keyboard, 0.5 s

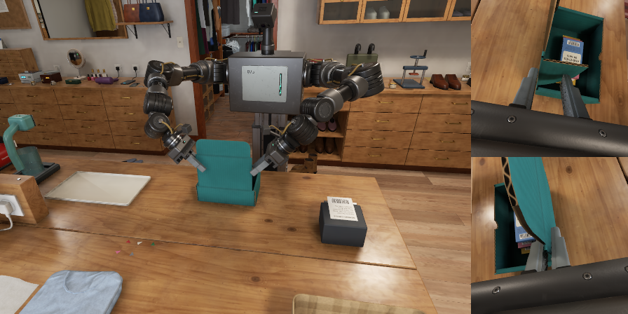R -131 490 876, 69 71 -13, -18 0 -98, 7. L 51 490 852, -69 71 12, 19 2 98, 33. Base. Camera 638, -2 46 89, 100 3 0

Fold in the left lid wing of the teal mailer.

R> x1 L> a22 s1 x11
